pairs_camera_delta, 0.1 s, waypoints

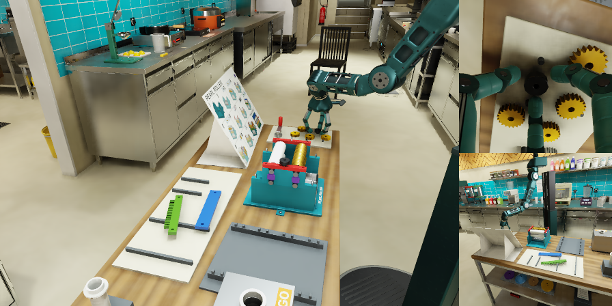R 379 -101 1406, 3 88 47, -53 41 -74, 39, tips 0 -28 152, 24 14 152, -24 14 152. Base. Camera 603, -3 -88 -47

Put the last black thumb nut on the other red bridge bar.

position x=+0 y=+0 z=+0 rotation rx=+0.0 ry=-0.6 rz=-0.4 grip=-10 thumb thumb_x=+0 thumb_y=+6 thumb_z=+0 index index_x=-4 index_y=-2 index_z=+0 middle middle_x=+4 middle_y=-2 middle_z=+0 | base forward=+0 left=+0 turn_left=-0.1
